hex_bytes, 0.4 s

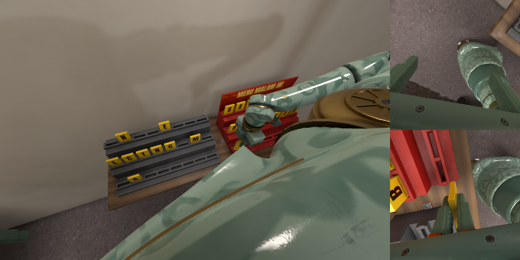R 195 520 287, 0 100 0, 32 0 -95, 8. L -428 389 -56, 0 100 0, 79 0 62, 110. Base. Head -38 56. Camera 1459, 0 83 56, 100 0 0

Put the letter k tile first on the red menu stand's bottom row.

9286B3A0F81E7FB7F9FFF800800800800800800000800800800800800
